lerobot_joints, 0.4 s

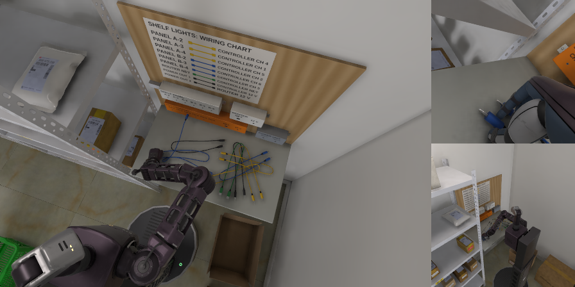R joints 83 16 -119 110 26 -63 99, 452 58 864, 6 2 -100, 93 37 6, 7, tips 12 24 105, 13 52 106, 5 37 63, -9 34 55, -18 33 50. Torso joints 697. Base. Camera 250 -314 1977, 31 10 -94, 31 -95 1
{"j1.pos": 82.9, "j2.pos": 16.3, "j3.pos": -118.7, "j4.pos": 110.0, "j5.pos": 26.1, "j6.pos": -63.0, "j7.pos": 99.0, "grip.pos": 9, "thumb_x.pos": 11.8, "thumb_y.pos": 24.1, "thumb_z.pos": 105.0, "index_x.pos": 13.0, "index_y.pos": 51.5, "index_z.pos": 105.7, "middle_x.pos": 5.3, "middle_y.pos": 36.7, "middle_z.pos": 62.5, "ring_x.pos": -8.7, "ring_y.pos": 34.1, "ring_z.pos": 55.3, "little_x.pos": -17.7, "little_y.pos": 32.7, "little_z.pos": 49.8, "t1.pos": 697.0, "forward.pos": 0.0, "left.pos": 0.0, "turn_left.pos": 0.0}

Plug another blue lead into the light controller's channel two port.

{"j1.pos": 82.5, "j2.pos": 16.3, "j3.pos": -118.9, "j4.pos": 109.5, "j5.pos": 25.5, "j6.pos": -62.8, "j7.pos": 99.1, "grip.pos": 0, "thumb_x.pos": 12.8, "thumb_y.pos": 31.0, "thumb_z.pos": 104.5, "index_x.pos": 14.2, "index_y.pos": 44.4, "index_z.pos": 105.5, "middle_x.pos": 5.3, "middle_y.pos": 36.6, "middle_z.pos": 62.0, "ring_x.pos": -8.7, "ring_y.pos": 34.1, "ring_z.pos": 55.4, "little_x.pos": -18.2, "little_y.pos": 32.7, "little_z.pos": 49.9, "t1.pos": 696.6, "forward.pos": 0.2, "left.pos": 0.0, "turn_left.pos": 0.0}
